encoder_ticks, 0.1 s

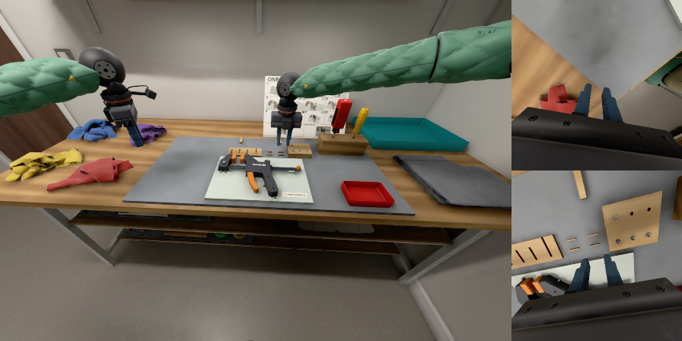R joints 118 30 -117 102 -69 74 62, 767 -71 86, -1 0 -100, 1 -100 0, 27. L joints 114 73 -99 119 -78 98 -14, 624 420 156, 0 0 -100, -87 -50 0, 21. Torso joints 485. Base. Head 3 38. Camera 147 8 435, 78 4 -63, 5 -100 0
3387,2395,714,3207,1268,2888,2757,27,3341,2879,924,3404,1162,3169,1894,21,485,0,0,2048,2084,2486

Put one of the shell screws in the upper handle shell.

3373,2407,713,3153,1262,2903,2699,27,3341,2879,924,3404,1162,3169,1894,21,485,0,0,2048,2084,2486
